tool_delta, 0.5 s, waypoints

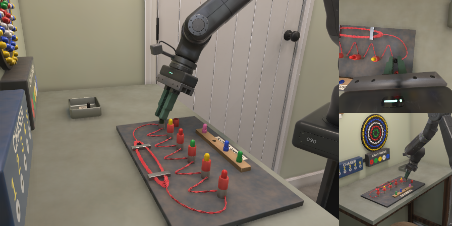R -12 262 680, -37 90 -22, -52 0 85, 11. Base. Camera 318, 1 36 93, 100 -3 0

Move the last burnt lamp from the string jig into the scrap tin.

R511501478500500500489 B500500500
